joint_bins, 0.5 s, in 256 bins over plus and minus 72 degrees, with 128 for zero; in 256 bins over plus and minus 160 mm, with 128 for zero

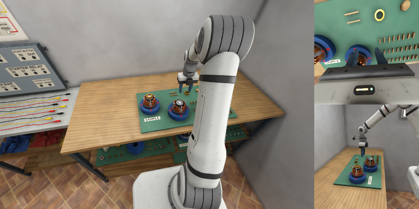R joints 15 28 101 0 52 -11, 572 -140 132, 0 1 -100, -8 -100 -1, 48. Torso joints 451. Base. Camera 1 137 680, 66 -11 -74, -17 -99 0

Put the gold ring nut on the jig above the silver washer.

132 151 102 128 131 56 111 128 128 128 128
